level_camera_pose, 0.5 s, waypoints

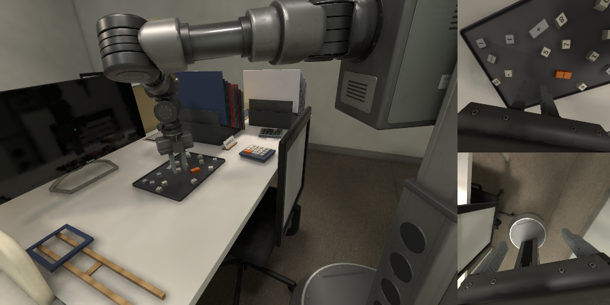R 589 150 833, 0 100 0, 100 0 7, 110. L -195 379 684, 0 100 0, 89 0 47, 24. Camera 1184, -3 43 90, 100 6 0
R647538458500600500600500507110 L451595421500600500589500547024

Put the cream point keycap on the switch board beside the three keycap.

L438598414500600500575500566024
